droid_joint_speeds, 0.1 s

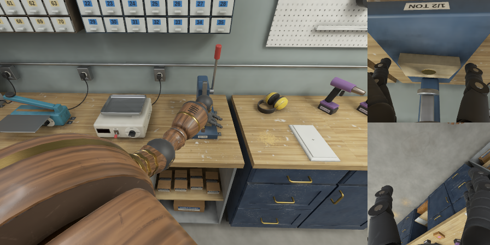R joints -7 143 119 -43 61 110, 436 -370 1300, 0 0 -100, 0 100 0, 126, tips 0 -75 145, 23 74 147, 0 74 147, -23 74 147. L joints 42 24 48 5 -65 -65, 729 561 960, 39 32 -87, -63 78 0, 126, tips 0 76 145, 23 -102 129, 0 -75 146, -23 -99 132. Torso joints 889. Camera 110 61 1622, 53 55 -64, 72 -69 0

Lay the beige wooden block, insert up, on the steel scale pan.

[0.00, 0.00, 0.00, 0.00, 0.00, 0.00, 0.00, 0.000, 0.000, 0.000, 0.000, 0.000, 0.000, 0.000, 0.000, 0.000, 0.000, 0.000, 0.000, 0.13, 0.00, -0.25, -0.02, 0.13, -0.05, 0.00, 0.000, 0.000, 0.000, 0.000, 0.000, 0.000, 0.000, 0.000, 0.000, 0.000, 0.000, 0.000, 0.000]
